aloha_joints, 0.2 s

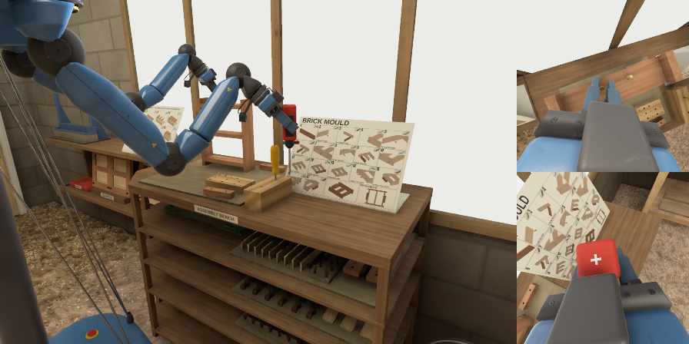R joints 11 32 108 -24 -99 21, 641 -417 278, 51 -50 -70, -70 -71 0, 46. L joints -2 56 77 8 -98 -10, 783 156 341, 56 -16 -81, -27 -96 1, 16. Torso joints 642. Base. Camera -122 -1107 455, 63 71 -30, 74 -67 -3
[-0.040, 0.979, 1.342, 0.143, -1.715, -0.171, 0.17, 0.196, 0.554, 1.883, -0.413, -1.720, 0.368, 0.49, 0.642, 0.000, 0.000, 0.000]

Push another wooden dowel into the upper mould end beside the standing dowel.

[-0.049, 1.081, 1.193, 0.113, -1.784, -0.176, 0.17, 0.195, 0.554, 1.888, -0.414, -1.723, 0.367, 0.39, 0.642, 0.000, 0.000, 0.000]
